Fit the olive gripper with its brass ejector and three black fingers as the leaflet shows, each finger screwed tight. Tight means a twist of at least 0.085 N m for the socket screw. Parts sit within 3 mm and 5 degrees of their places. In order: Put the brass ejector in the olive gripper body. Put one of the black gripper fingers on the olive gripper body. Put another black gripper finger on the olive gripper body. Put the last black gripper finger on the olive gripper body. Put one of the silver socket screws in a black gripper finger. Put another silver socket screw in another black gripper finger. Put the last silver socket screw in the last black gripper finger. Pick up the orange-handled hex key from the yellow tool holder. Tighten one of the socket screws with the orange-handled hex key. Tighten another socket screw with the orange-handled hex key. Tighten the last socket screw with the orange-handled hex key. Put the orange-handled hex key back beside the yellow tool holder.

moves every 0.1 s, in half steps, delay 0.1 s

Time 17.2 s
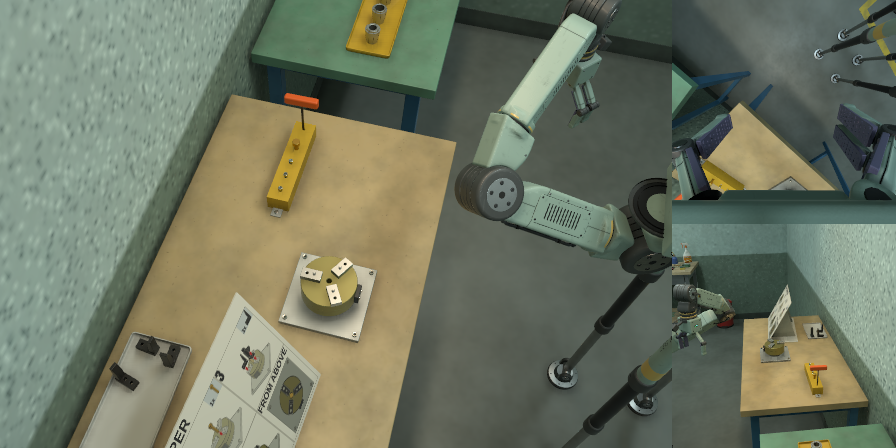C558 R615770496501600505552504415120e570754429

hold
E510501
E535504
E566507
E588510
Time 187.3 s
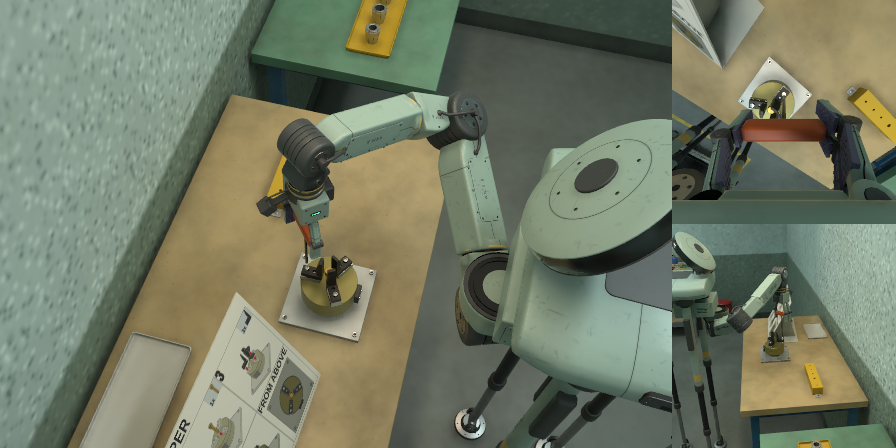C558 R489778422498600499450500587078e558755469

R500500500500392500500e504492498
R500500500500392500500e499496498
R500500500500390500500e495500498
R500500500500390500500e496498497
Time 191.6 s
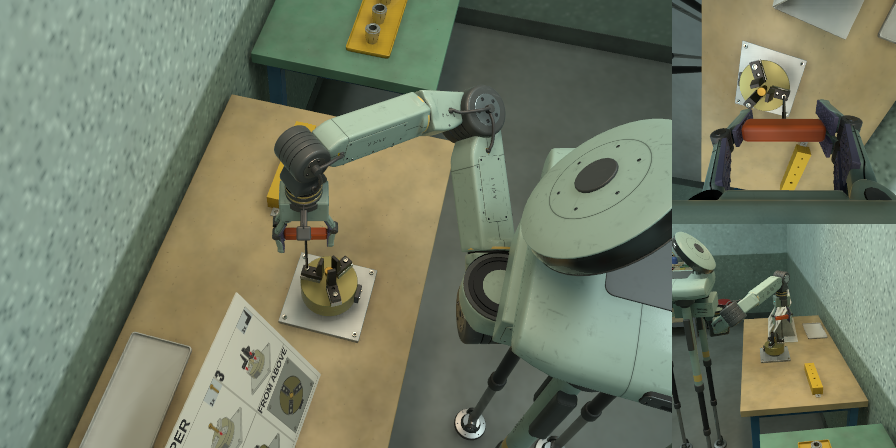C558 R489784422500600497400500509078e565748467

R498500501500606500500e502504504
R500500500501606502500e504498500
R500502500501604502500e505496497
R498500501500604500500e500502500
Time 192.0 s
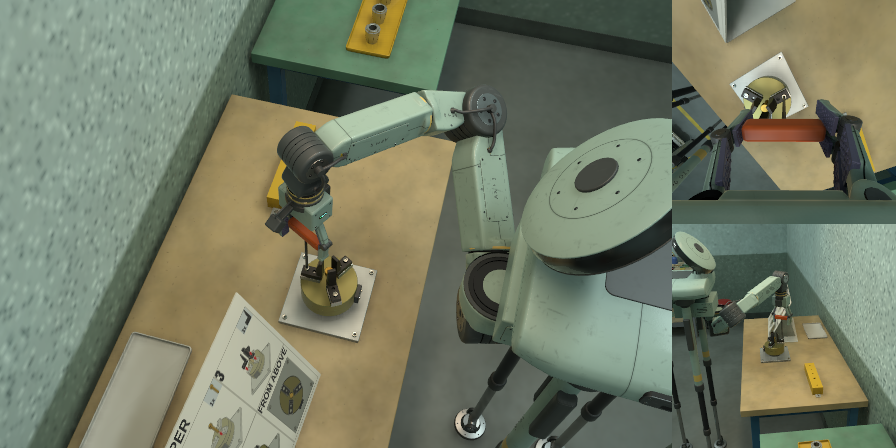C558 R489784422498600498443500582078e566747467

R498500501500606500500e493508504
R498500501500606500500e493506504
R500500500501606502500e499498498
R500500500501606502500e500494496
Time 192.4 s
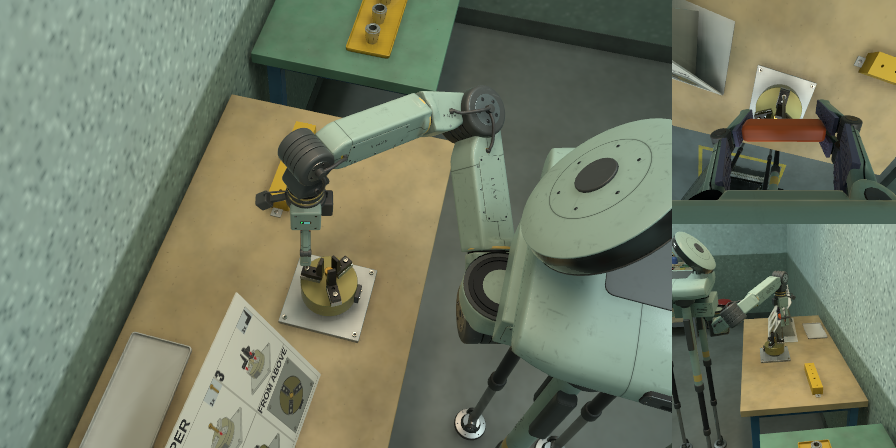C558 R489784423497600500508501600078e565748467

R500500500500606500500e495498498
R498500501500606500500e499490494
R498500501500606500500e501488493
R500500500500604500500e496496497
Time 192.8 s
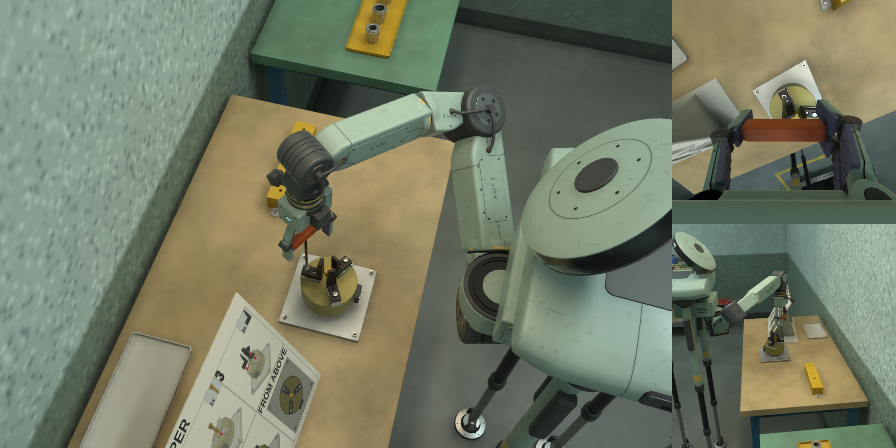C558 R489784423498600502577500564078e565747466

R500500500500604500500e493500499
R500500500500606500500e495498498
R500500500500606500500e496498497
R500500500501606502500e496502500
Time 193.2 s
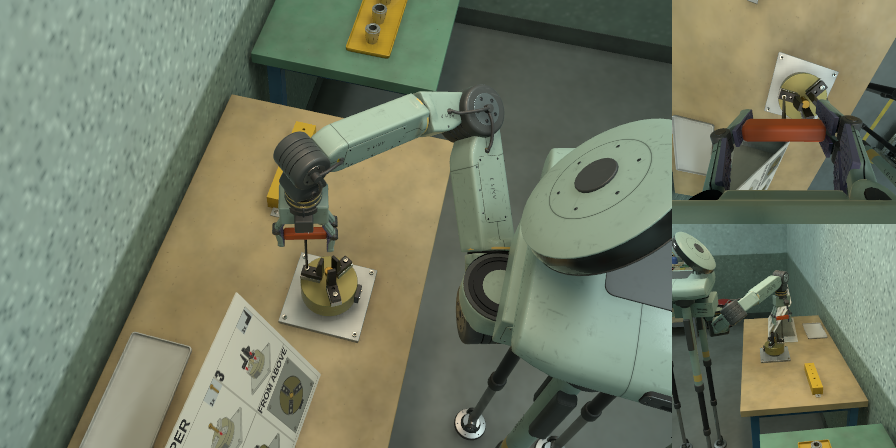C558 R489784423501600503598500482078e564746465

R500500500501598502500e503490494
R500500500500562500500
R500500500500522500500
hold
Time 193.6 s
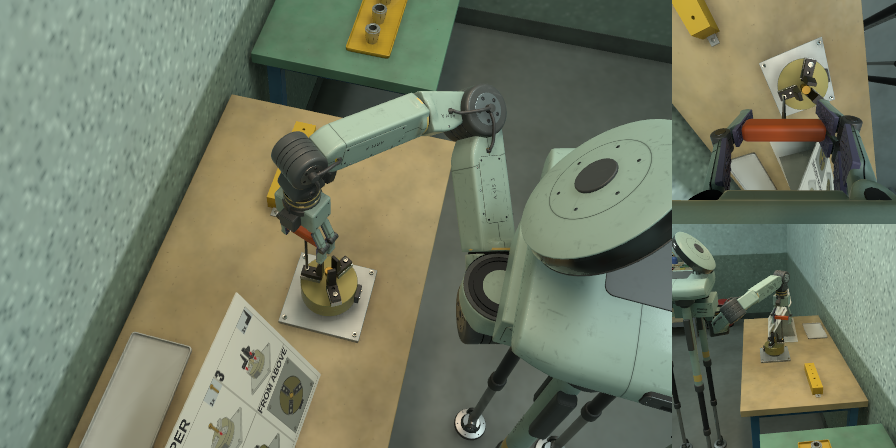C558 R489784423502600502580500440078e564744464

hold
R500494500500490500500
R500488500500480500500
R500488500500472500500
R500494500500460500500
